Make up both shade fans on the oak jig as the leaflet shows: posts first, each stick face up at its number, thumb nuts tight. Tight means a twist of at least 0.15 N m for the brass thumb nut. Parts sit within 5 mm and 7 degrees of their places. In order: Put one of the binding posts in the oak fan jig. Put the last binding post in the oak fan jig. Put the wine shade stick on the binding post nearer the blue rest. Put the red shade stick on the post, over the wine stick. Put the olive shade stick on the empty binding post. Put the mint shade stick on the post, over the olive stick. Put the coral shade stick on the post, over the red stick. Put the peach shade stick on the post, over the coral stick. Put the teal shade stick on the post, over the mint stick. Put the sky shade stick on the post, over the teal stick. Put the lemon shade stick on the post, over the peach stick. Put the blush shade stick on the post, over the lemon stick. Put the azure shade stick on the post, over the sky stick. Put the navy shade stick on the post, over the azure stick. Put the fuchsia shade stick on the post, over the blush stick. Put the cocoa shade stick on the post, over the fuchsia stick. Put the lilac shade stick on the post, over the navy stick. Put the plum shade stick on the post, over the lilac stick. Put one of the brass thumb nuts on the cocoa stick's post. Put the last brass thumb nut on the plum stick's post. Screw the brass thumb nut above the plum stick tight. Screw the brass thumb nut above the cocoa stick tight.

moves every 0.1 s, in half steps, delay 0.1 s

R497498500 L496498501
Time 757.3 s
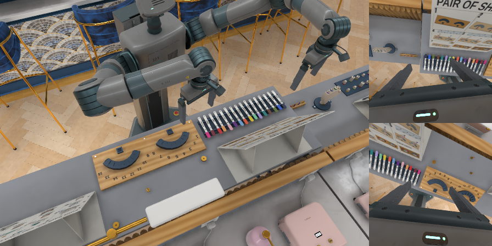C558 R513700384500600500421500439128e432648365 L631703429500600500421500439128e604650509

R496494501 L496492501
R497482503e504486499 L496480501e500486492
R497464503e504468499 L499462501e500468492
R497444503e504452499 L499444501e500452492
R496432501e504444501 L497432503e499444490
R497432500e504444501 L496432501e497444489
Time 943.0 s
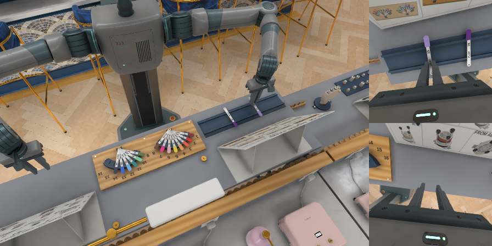C558 R354743343500600500408500460038e297672405 L590757441500600500407500464010e601687526

Re503502497 L386476452500504500500e512454412
L372492446500508500500e511446394
L368496444499510501500e504438381
L366498446500512503500
L365498444500514503500
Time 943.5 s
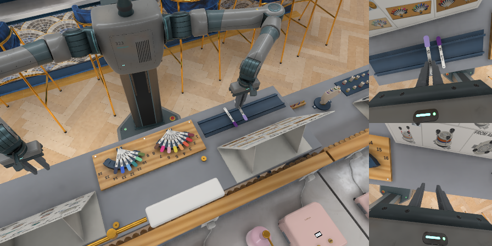C558 R354743343500600500408500460038e297672405 L567753430501600500405501467010e604678509

L365498444500516503500
L364498443499518501500
L365500444499518501500e462454344
L366500443499520501500e451454344
L366500443500520503500
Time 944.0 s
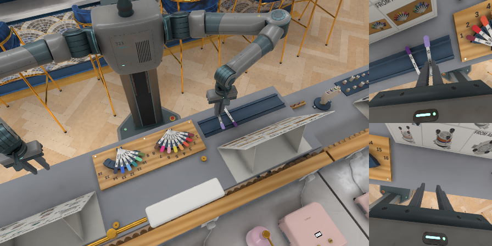C558 R354743343500600500408500460038e297672405 L540752418501600500402501478010e600667479

L365500442500520503500
L365498442500520503500
L365498442497520503500e414480357
L366500443497520503500e406482366
L368498444499522501500
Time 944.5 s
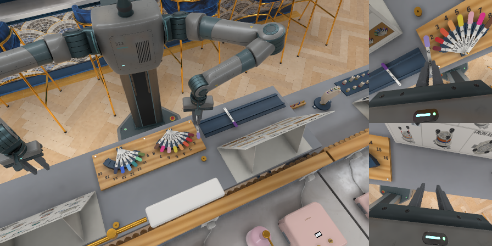C558 R354743343500600500408500460038e296672406 L516752407501600501400501491010e586661448

L368500444499522501500
L368498444499522501500
L368498444500520503500e387500398
L368498444500520503500e384502407
L369498443499520501500e380506414
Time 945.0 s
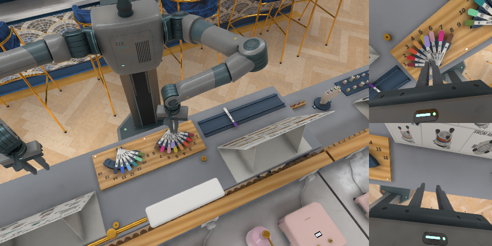C558 R354743343500600500408500460038e296672406 L486752394501600501400501507010e564658423

L368498444499518501500e379508422
L371498445499518501500e379512431
L369498446499516501500e375512438
L369500446499516501500
L368498444497516503500
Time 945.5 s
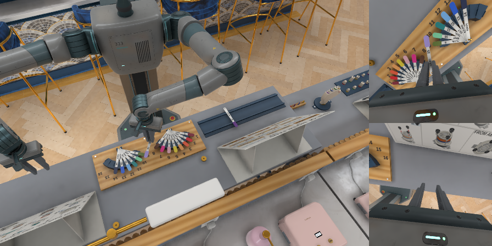C558 R354743343500600500408500460038e296672406 L460752382501600501402501520010e539659407

L368498444497514503500
L375500446499512501500
L383502449e376522473
L399506456497504500500
L414510463
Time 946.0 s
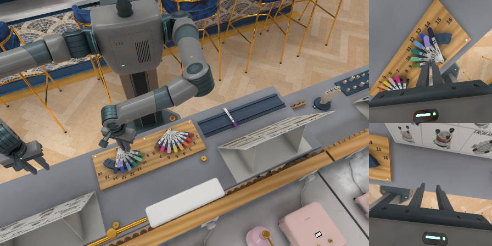C558 R354743343500600500408500460038e296672406 L436753371500600501404500528010e514664398

L434510472
L454508481
L472506488
hold
hold
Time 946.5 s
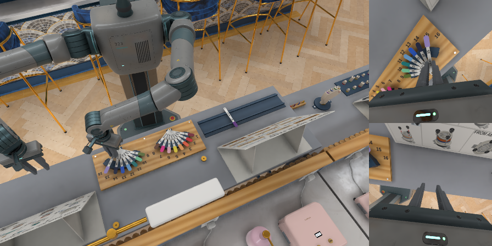C558 R354743343500600500408500460038e297672406 L422755365501600500404500529010e499667396

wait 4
L503498503
L504498504
hold
hold
hold
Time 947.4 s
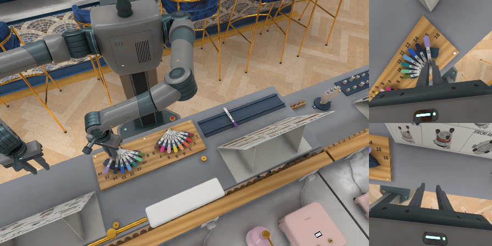C558 R354743343500600500408500460038e297672406 L422755365500600500404500529010e499668396

hold
L506498509
L508500517
L511500520
L510502519
hold
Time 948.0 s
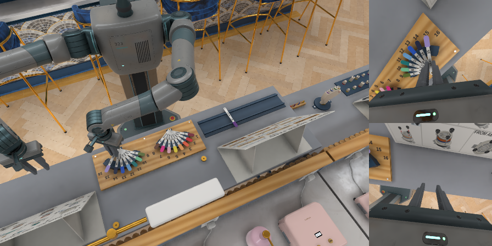C558 R354743343500600500408500460038e297672406 L423755367500600500404500529010e500667396

L504504507
L501506504
L500508503
L500506503
hold
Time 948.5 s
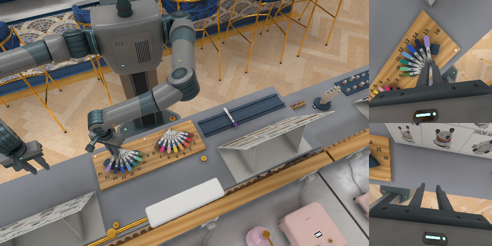C558 R354743343500600500408500460038e297672406 L423757367500600500404500529010e501668396

L503500503
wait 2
L501504501
L501510501
L500514503
L500512503500500500510
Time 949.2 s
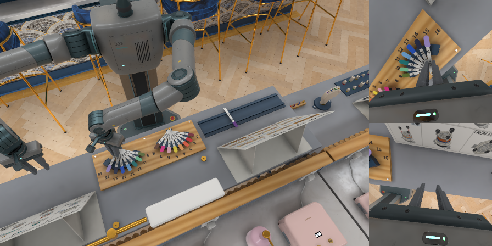C558 R354743343500600500408500460038e297672406 L423758367500600500404500529010e501669396

L501508504500500500507
hold
hold
L503496503
L504480504
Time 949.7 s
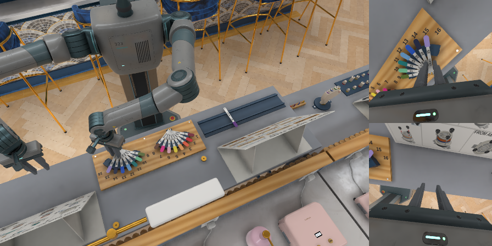C558 R354743343500600500408500460038e297672406 L423760367500600500404500529017e500670396

L513464507e513478504
L539454520499498501500e538464508
L572458533499494501500e571460512
L603472548500490500500e602466518
L624484555501486501500e618472524
